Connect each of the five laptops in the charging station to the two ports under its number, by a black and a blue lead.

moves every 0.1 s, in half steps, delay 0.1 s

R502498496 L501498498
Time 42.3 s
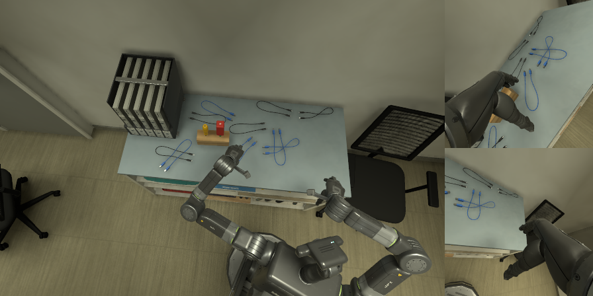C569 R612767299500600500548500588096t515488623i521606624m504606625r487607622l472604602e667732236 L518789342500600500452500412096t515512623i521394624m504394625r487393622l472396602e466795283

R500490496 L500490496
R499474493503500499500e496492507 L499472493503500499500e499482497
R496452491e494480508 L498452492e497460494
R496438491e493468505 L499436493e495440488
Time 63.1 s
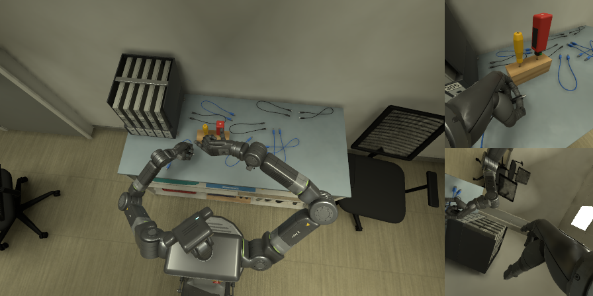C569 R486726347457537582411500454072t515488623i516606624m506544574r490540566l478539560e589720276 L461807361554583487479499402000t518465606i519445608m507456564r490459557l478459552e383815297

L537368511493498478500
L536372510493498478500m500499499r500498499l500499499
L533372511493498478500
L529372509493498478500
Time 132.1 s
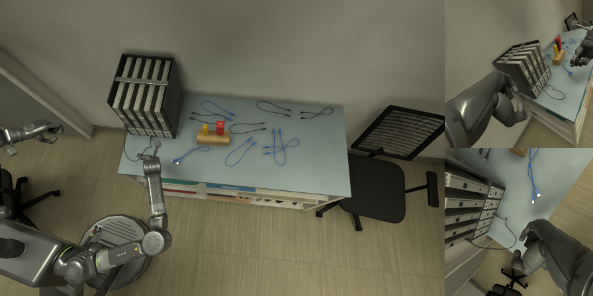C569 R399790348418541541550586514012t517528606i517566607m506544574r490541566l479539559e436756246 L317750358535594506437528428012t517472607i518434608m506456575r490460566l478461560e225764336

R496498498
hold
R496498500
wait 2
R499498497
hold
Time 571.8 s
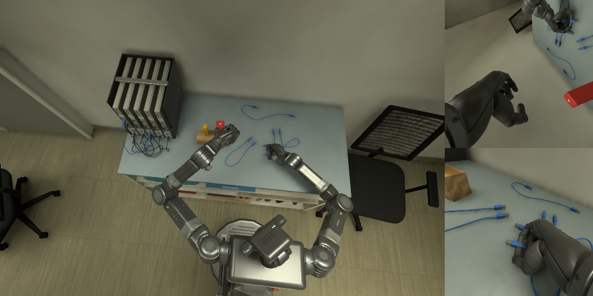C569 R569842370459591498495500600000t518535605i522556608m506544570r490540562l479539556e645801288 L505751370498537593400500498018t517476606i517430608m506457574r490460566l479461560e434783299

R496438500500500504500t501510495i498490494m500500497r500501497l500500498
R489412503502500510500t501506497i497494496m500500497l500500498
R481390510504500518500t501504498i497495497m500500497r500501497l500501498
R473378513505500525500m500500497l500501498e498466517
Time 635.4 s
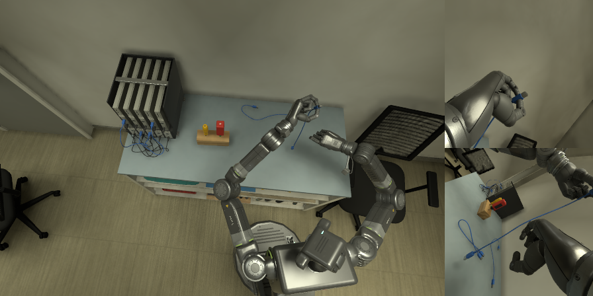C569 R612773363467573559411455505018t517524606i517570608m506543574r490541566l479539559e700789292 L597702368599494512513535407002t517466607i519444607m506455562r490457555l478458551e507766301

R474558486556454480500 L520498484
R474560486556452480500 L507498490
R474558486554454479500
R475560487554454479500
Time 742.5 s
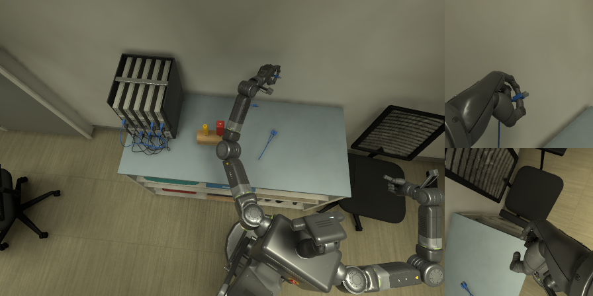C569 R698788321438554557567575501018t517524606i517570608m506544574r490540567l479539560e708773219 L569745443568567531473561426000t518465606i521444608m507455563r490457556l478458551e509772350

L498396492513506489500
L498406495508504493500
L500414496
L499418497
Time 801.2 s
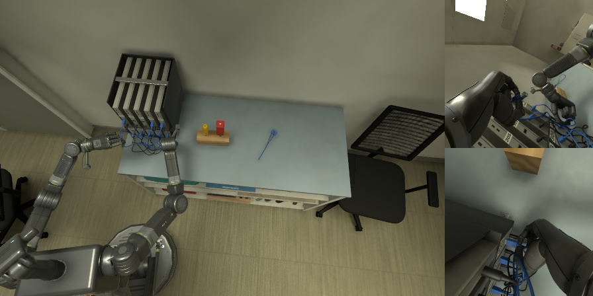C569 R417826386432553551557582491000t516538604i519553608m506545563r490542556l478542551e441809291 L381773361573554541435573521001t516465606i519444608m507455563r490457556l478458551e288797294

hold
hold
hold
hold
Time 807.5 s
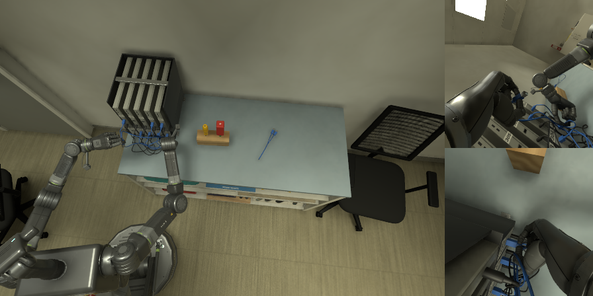C569 R416827387432552551557582492000t517537604i520552608m506545563r490542556l478542551e441809291 L381773361573554541435573521001t517466606i519444608m507455563r490457556l478458551e288797294

hold
hold
hold
hold
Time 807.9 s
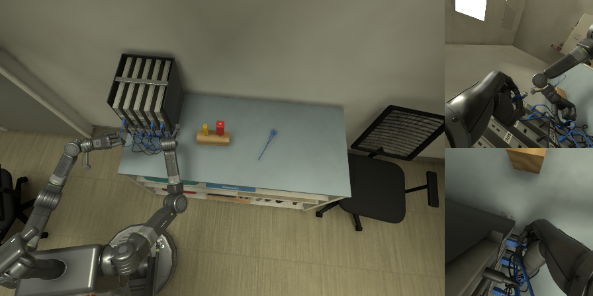C569 R416827387432552551557582492000t517537604i520552608m506545563r490542556l478542551e441809291 L381773361573554541435573521001t517465606i519444608m507455563r490457556l478458551e288797294

hold
hold
hold
hold
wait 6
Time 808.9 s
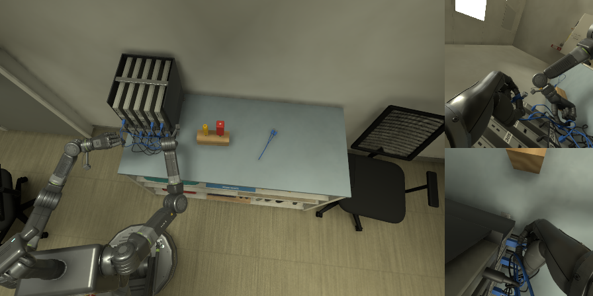C569 R416827387432552551557582492000t517537604i520552608m506545563r490542556l478542551e441809291 L381773361573554541435573521001t517465606i519444608m507455563r490457556l478458551e288797294

hold
hold
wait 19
Rr500501499 L497496496488498496500
Rt501507497i501492494m500499502r500500501l500500501 L496496495474496489500
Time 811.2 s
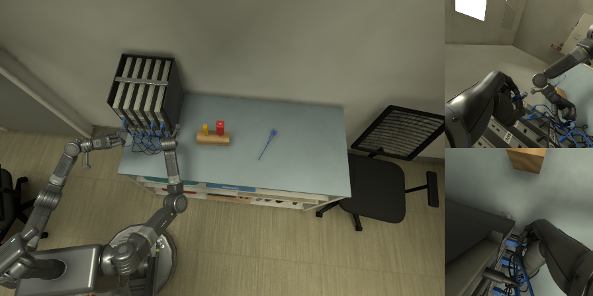C569 R416827387432552551557582492000t517537604i520552608m506545563r490542556l478542551e441809291 L381772361574554540435574519001t517465606i519444608m507455563r490457556l478458551e288797294

Rt500498500i499504498m500499505r500498503l501498503 L493494496458492482500
Rt500491502i498514500m500499510r500498505l501497505 L493494496445490475500
Rt499489501i496517500m500500508r500499508l500499504 L493494496440488472500
Rt500487503i497515500m500500506l500499503 L494496494436488471500t502488494
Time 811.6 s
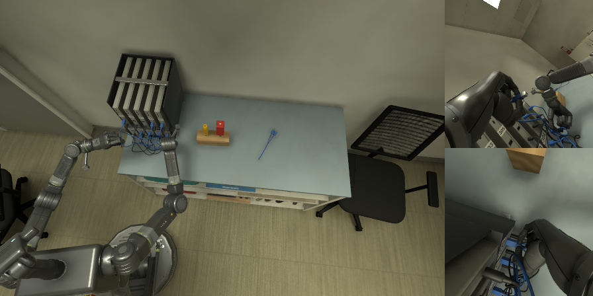C569 R416827387432552552557582492008t517531605i518564608m506544571r490540561l479539555e441809291 L381772360579555527446584490001t517465606i519444608m507455563r490457556l478458551e286801293

Rt500490502i498507500m500500503r500500504 L491494495436490471500e479510493
Rt500496501i499502500r500500502l500500502 L492494494436490471500e476506494
Rl501500502 L492496494438490471500
R499498497t500501499i500499500 L495496493435488472500
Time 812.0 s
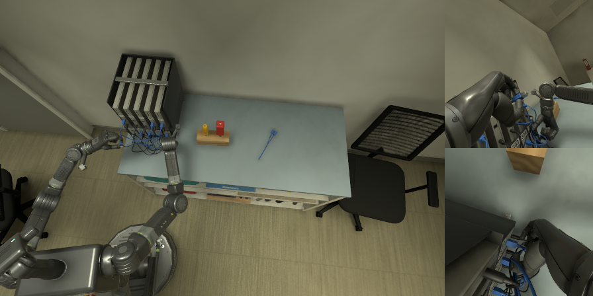C569 R416826387432552552557582492020t517522607i517571608m506544574r490540566l478539557e441809291 L380771359587548513462581456001t517466606i519444608m507455563r490457556l478458551e281803291

Rl500500502 L494496494435488472500
Rl500500501 L492494494436490471500
L493498492436490471500
L494498490436490471500
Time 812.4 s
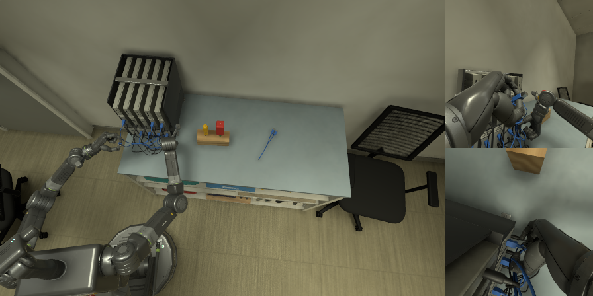C569 R417827387432552552557582492019t517523606i517570608m506544574r490540566l479539559e441809291 L379771358594534502480561424001t517466606i519444608m507455563r490457556l478458551e275801291

L494496490435490472500
R501496498 L494496490434490471500
R506492492 L496498491434488471500
R515484485 L495498493435488470500
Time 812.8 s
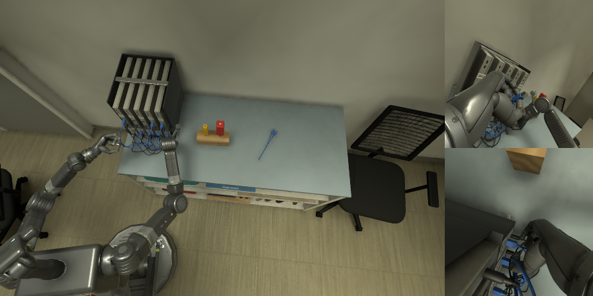C569 R417826387432552551557582492019t517523606i517570608m506544574r490540566l479539559e441809291 L379770356599514498495521402001t517466606i519444608m507455563r490457556l478458551e278808288

R528472469503498499500e534496479 L494498490436488471500e535536485
R534464453505492496500 L494496490436488471500e520518492
R526462426510480490500 L495496488436488471500e502500501
R507462406518468483500 L497498489436490471500e494490506
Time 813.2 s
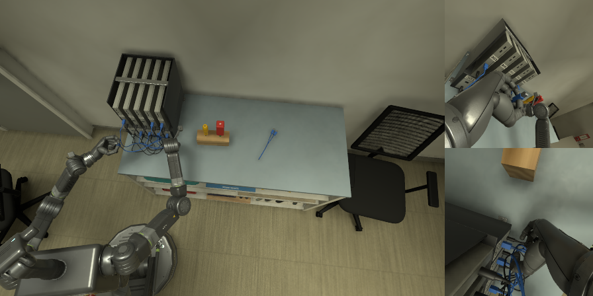C569 R423821379431553550560580498019t517523606i517570608m506544574r490540566l479539559e449809284 L378769355600495505503479402001t517466606i519444608m507455563r490457556l478458551e283813286

R488456396526460482500 L495498488435490472500e491484509
R475440398529458484500 L495496488435490472500e498486508
R460418417532462492500 L495494488438490471500e513496505
R450398437531468501500 L497496489440490472500e527504501
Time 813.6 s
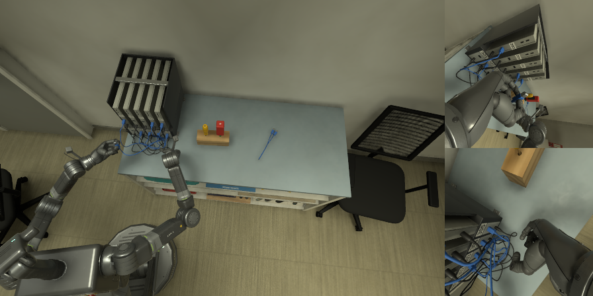C569 R420813362426553542565572523019t517523606i517570608m506544574r490540566l479539559e461810271 L377769354597483515503445417001t517466606i519444608m507455563r490457556l478458551e282811287

R443386454531472510500 L498498490449492477500e530506500
R441382462529474513500 L498496492461494484500
R439380465529476513500 L498496495480496491500
R436380466529476513500 L497496496
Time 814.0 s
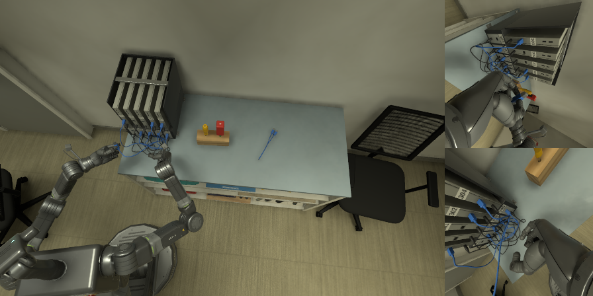C569 R408789352415539537553568551019t517523606i517570608m506544574r490540566l479539559e461808272 L377768353593476527497421438001t517466606i519444608m507455563r490457556l478458551e286812287

R434386467526478514500
R432402470525480513500
R423434479518486509500
R416468487512490507500
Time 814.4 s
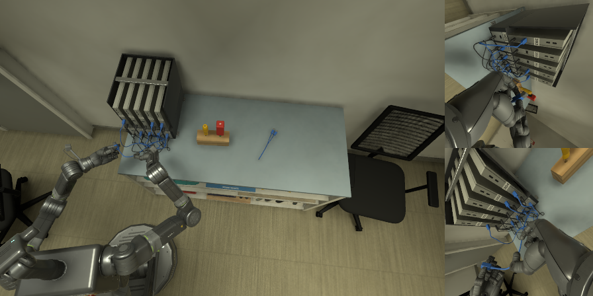C569 R397771347409527531542562566019t517523606i517570608m506544574r490540566l479539559e457806280 L377768353593476527497421439001t517466606i519444608m507455563r490457556l478458551e287812287

R421496494
R437506498
R462506498
R483500498
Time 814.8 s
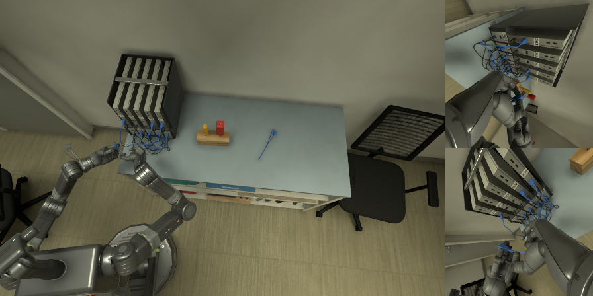C569 R383770346408525529538561570019t517523606i517570608m506544574r490540566l479539559e451807284 L377768353593476527497421439001t517466606i519444608m507455563r490457556l478458551e287812287

hold
L499498497498500499500
hold
hold
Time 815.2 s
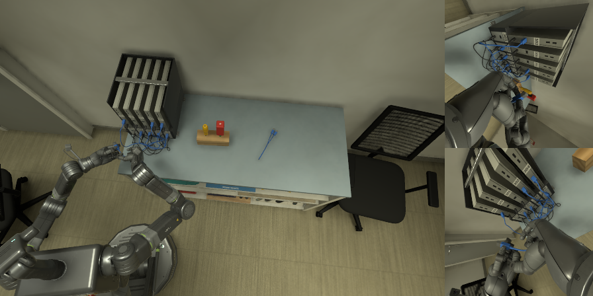C569 R382770346408525529538561570019t517523606i517570608m506544574r490540566l479539559e451807285 L377768353593476528497421439001t517466606i519444608m507455563r490457556l478458551e287812287

hold
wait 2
R479504505503498499500 Lt503488494i502511493
R462510511505494498500
R455512512505494498500
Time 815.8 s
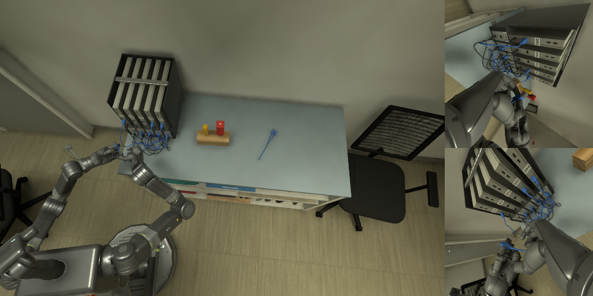C569 R379771348407524528537560571019t517523606i517570608m506544574r490540566l479539559e449808286 L377768353593476528497421439001t518465606i519444608m507455563r490457556l478458551e287812287

R464508508
R476502503 L497496496
R487500500
R494498499
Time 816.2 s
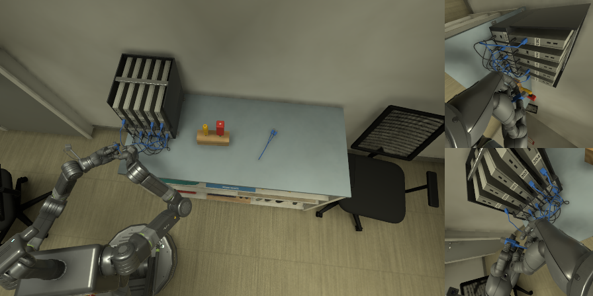C569 R374773349407524527537559572019t517523606i517570608m506544574r490540566l479539559e446809287 L377768353593475528497421439001t518465606i520444608m507455563r490457556l478458551e287812287

hold
hold
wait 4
Rt500504500i500496500
Rt501505500i501495500
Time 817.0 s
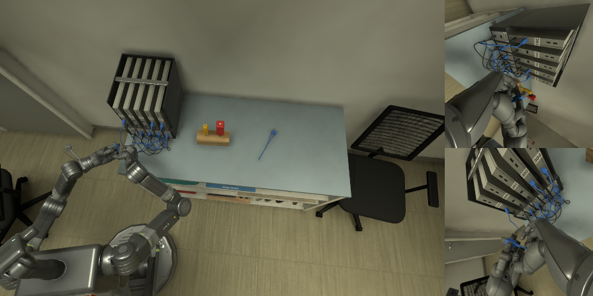C569 R374773349407524527537559572018t517524606i517569608m506544574r490540566l479539559e446809287 L377768353593476528497421439001t518465606i520444608m507455563r490457556l478458551e287812287

Ri501495500
Rt500503500i500495500
Ri500495500
Rt500502500i501495500
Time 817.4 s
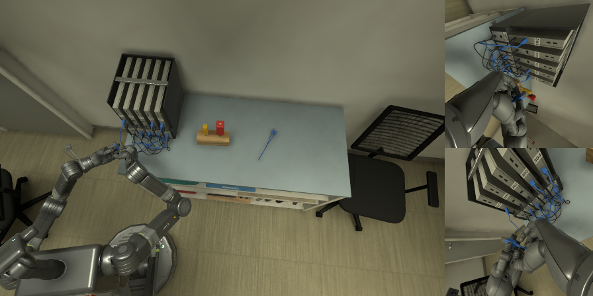C569 R374773349407524527537559572009t517529606i518562608m506544574r490540566l479539559e446809287 L377768353593476528497421439001t518465606i520444608m507455563r490457556l478458551e287812287

Rt500502500i501495500
Rt500503500i500495500
Rt500504500i500495500
Rt500504500i500495500
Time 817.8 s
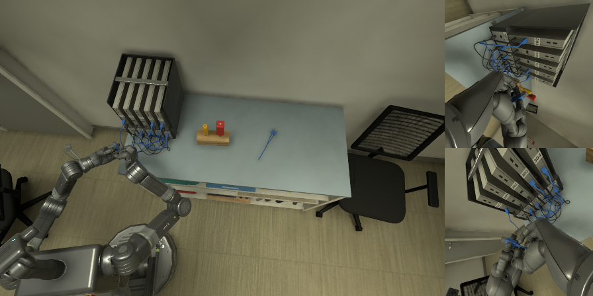C569 R374773349407524527537559572004t517532606i518557608m506544574r490540566l479539559e446809287 L377768353593476528497421439001t518465606i520444608m507455563r490457556l478458551e287812287

Rt500504500i501495500
Rt500503500i501495500
Rt500503500i500500499
Rt500500499i500498498
